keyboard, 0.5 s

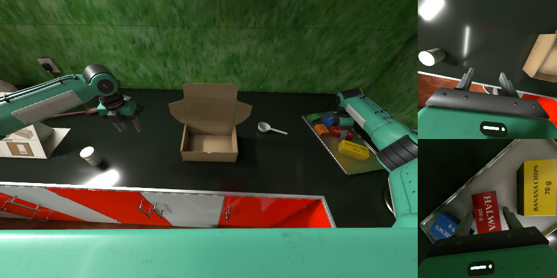R 688 622 534, 38 92 -13, -34 0 -94, 71. L -310 464 413, 0 100 0, 100 0 1, 60. Base. Head 0 52. Camera 652, 0 79 61, 100 0 0

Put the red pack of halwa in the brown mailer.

R> f1 x6
